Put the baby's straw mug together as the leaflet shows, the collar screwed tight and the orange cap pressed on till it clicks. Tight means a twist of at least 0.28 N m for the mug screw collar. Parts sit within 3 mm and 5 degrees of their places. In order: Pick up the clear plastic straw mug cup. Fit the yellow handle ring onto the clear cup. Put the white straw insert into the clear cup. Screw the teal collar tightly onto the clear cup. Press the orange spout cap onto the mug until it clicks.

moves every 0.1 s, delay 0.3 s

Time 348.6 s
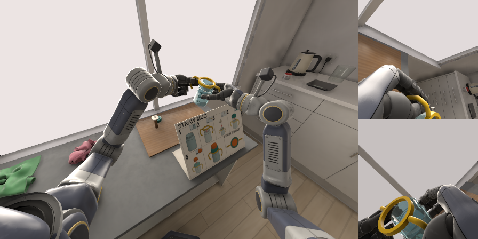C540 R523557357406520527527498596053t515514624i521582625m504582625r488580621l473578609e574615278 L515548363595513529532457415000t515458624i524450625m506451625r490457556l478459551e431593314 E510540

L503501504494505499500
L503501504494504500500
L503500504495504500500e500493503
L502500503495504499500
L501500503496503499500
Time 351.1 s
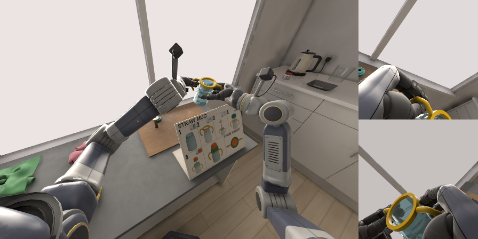C540 R523556357406520527527498596053t515514624i521582625m504582625r488580621l473578609e574615278 L513550363579527555559487421000t515458624i524450625m506451625r490457556l478459551e431584318 E510540

L497503498502496500500
L498503498502497501500
L498502498
Lt500494498i499503499m500502499r499500501
Lt500496499r499501502l501500501
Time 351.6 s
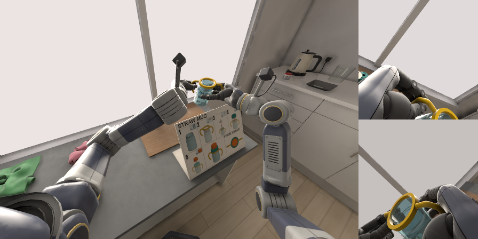C540 R523557357406520527527498596053t515513624i521582625m504582625r488580621l473578609e574615278 L512553363574525562566492425000t515458624i524450625m506451625r490457556l478459551e432586318 E510540

Li499502499r500501503l501501502
Lr500501503l501501503
L500498499499501502500
L500497500498503504500t500494498
L500496501497504505500
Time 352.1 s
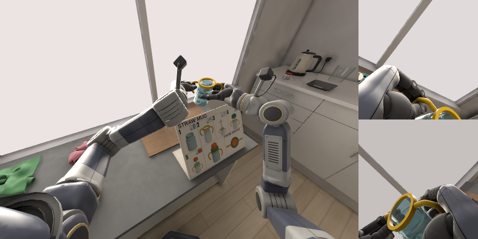C540 R523557357406520527527498596053t515513624i521582625m504582625r488580621l473578609e574615278 L511553363573525564567493426000t515459625i524450625m506451625r490458558l479459552e432586318 E510540

L499495501496504506500i500503499
L500495502496504507500
L500495501497505507500t500494498i499503499e496488502
L500497500497504506500t500494498e496489502
L499497500497503505500t500495498i499502499m500501499
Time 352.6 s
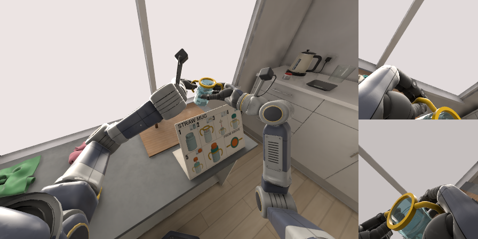C540 R523556357406520527527498596053t515513624i521582625m504582625r488580621l473578609e574615278 L512553363574533558563494423000t515459625i524450625m506451625r490458560l479460554e432583319 E510540

L499499499498501505500
L499501499499500505500
L499502498499500504500
L499501498499500503500
Lt500496499r500500501
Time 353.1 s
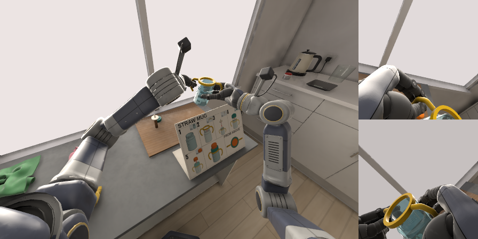C540 R524556357406520527527498596053t515513624i521582625m504582625r488580621l473578609e574615278 L511551364573545552559497420000t515458624i524449625m506450625r490458560l479460554e431577320 E510540

hold
hold
L501499500500503501500
L503498502499506502500
L503497503499509502500
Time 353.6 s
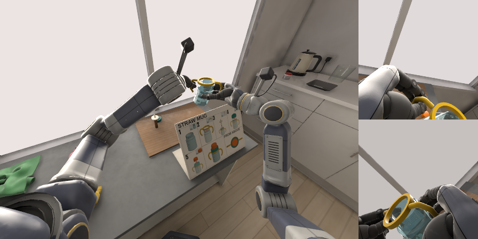C540 R523556357406520527527498596053t515513624i521582625m504582625r488580621l473578609e574615278 L511552364571549551559498420000t515458624i524449625m506450625r490458560l479460554e431576320 E510540

L504497503499510502500t500495498
L504497503499511502500t500495499
L505497502500511502500i499503499e493500498
L505497502500510502500t500494498m500502499r500500499
L504497503499510502500t500496498
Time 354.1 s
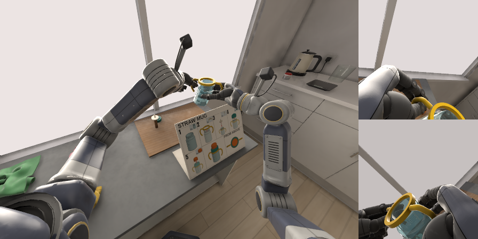C540 R524556357406520527527498596053t515513624i521582625m504582625r488580621l473578609e574615278 L513552365575552540548499412000t515458624i524449625m506450625r490458561l479460554e429576320 E510540

L504497503499511502500
L505497503499511502500i499503499
L505497503499509502500t500494498i499503499
L504498502500507502500t500493498m500503499l500500499
L502498500500505501500t500492498i499504499r500500499
